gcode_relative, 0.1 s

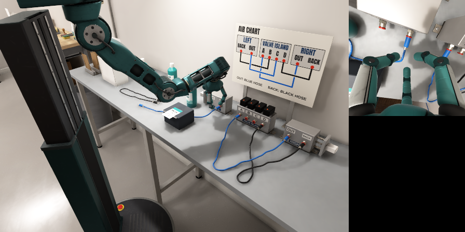R 536 223 957, 12 5 -99, 41 -91 1, 36, tips 0 -27 153, 23 13 153, -22 13 153. Base. Camera 288 -788 1575, 3 83 -55, 99 -8 -7

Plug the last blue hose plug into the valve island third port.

G91 G1 X0.0 Y0.0 Z0.0 A0.0 B0.0 C0.0 S36.2
